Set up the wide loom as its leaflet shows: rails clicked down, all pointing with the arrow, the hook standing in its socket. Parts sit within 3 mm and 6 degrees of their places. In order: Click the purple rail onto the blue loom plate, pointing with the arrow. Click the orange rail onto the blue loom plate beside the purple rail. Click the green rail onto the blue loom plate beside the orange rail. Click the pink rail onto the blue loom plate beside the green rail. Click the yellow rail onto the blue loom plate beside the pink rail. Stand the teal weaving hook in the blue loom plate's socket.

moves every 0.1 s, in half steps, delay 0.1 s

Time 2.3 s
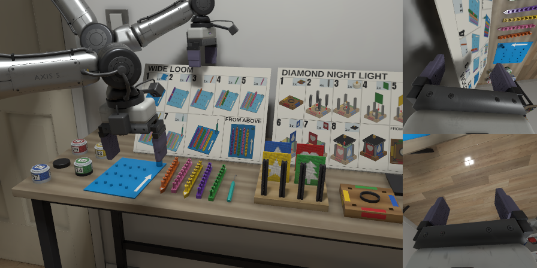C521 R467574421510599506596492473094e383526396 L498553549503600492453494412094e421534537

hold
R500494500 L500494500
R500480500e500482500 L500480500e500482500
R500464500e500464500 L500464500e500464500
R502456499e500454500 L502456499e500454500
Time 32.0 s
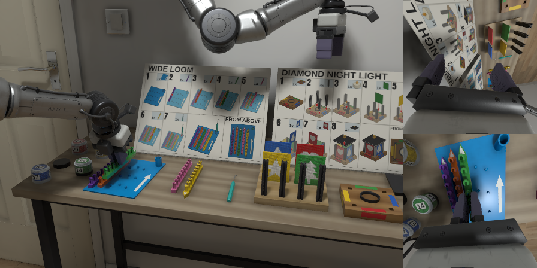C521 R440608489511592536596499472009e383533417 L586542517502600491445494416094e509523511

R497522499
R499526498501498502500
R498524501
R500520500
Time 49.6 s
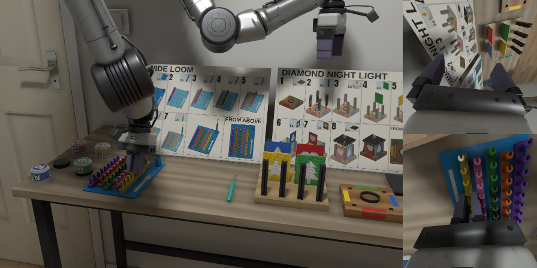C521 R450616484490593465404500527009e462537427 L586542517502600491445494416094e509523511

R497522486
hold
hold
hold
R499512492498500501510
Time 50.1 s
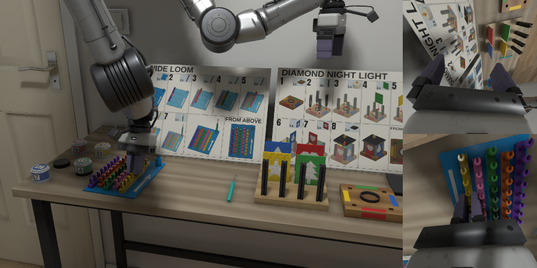C521 R450616484490593465404500527009e461537427 L587542517502600491445494416094e509523512

R499502498498500501505e507498506
R500500500
hold
hold
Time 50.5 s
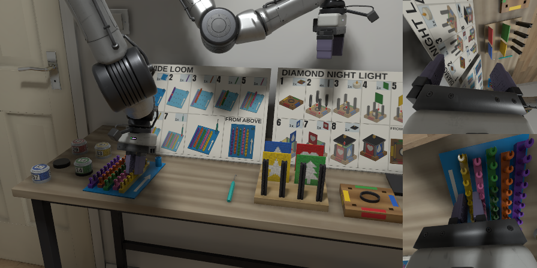C521 R451616484490593465404500527019e462537427 L587542517502600491445494416094e509523511

hold
hold
hold
R502478499
R504456499502504499507
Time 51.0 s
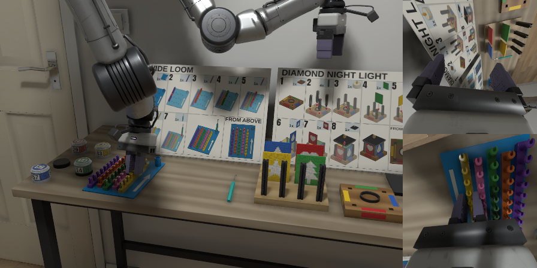C521 R450615484490593464404500527014e463536427 L586542517502600491445494416094e509523511

R516448498506520498500
R529454498508540497500
R541474496511556494500
R549496495514566491500
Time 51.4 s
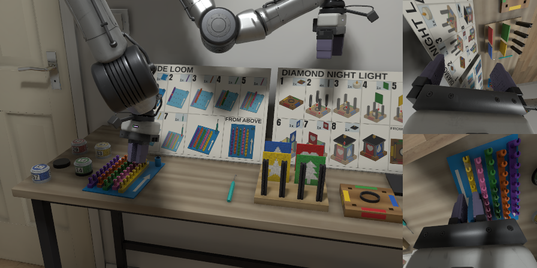C521 R455605484485595471411500546021e463535418 L586542517502600491445494416094e509523511

R553504493513572489500e480500458
R554504495510572488500e481500465
R556504495510572486500e474504471
R556506495509572484500e470506477
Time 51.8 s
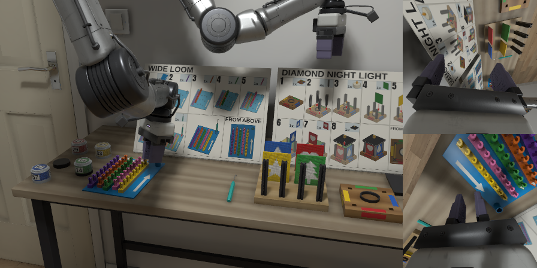C521 R466606483483598489447500585021e458535411 L587542517502600491445494416094e509523511

R557504492506572483500e470506483
R557504494504570482500e474506493
R557504492500570483500
R557504492498570484500
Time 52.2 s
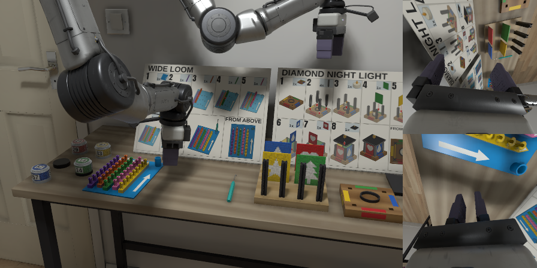C521 R479607481492600500498500600021e453537409 L587542517502600491445494416094e509523511

R557502492498572482500
R558502489496572482500
R557504488492572484500e491510529
R555502488490570484500e500508534
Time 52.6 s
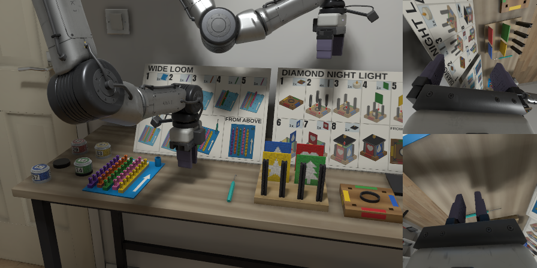C521 R491607479504600498550500587021e448539413 L586542517502600491445494416094e509523511

R555502488489570487500e503508542
R555502486485572488500e505508549
R555502486484572491500e512506557
R555502488485572493500e521500558
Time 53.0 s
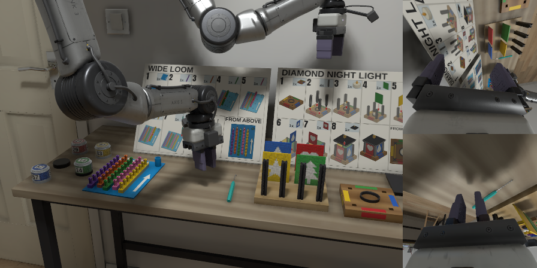C521 R503608476508598484587501549021e450541424 L586542517502600491445494416094e509523511

R553502487483572494500e529494562
R550500486483570495500e535490562
R543500489485562499500e538486556
R535500491487550500500e536486546
